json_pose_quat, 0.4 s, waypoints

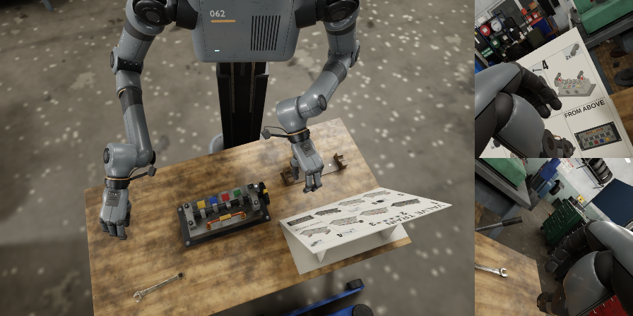R 554 -362 994, 39 -11 -91, 92 -5 40, 14, tips 17 25 124, 25 68 125, 6 44 75, -13 40 67. L 421 173 1018, 34 4 -94, -81 -49 -31, 40, tips 17 -18 124, 26 -75 125, 6 -75 125, -13 -41 66. Base. Camera 720 -25 1819, -43 0 -90, 1 100 0
{"right": {"position": [0.554, -0.362, 0.994], "rotation": [0.178, 0.717, 0.665, 0.107], "gripper": 0.014, "thumb": [0.017, 0.025, 0.124], "index": [0.025, 0.068, 0.125], "middle": [0.006, 0.044, 0.075], "ring": [-0.013, 0.040, 0.067]}, "left": {"position": [0.421, 0.173, 1.018], "rotation": [0.103, -0.852, 0.494, -0.141], "gripper": 0.040, "thumb": [0.017, -0.018, 0.124], "index": [0.026, -0.075, 0.125], "middle": [0.006, -0.075, 0.125], "ring": [-0.013, -0.041, 0.066]}, "base": [0.000, 0.000, 0.000]}

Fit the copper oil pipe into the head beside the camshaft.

{"done": true}
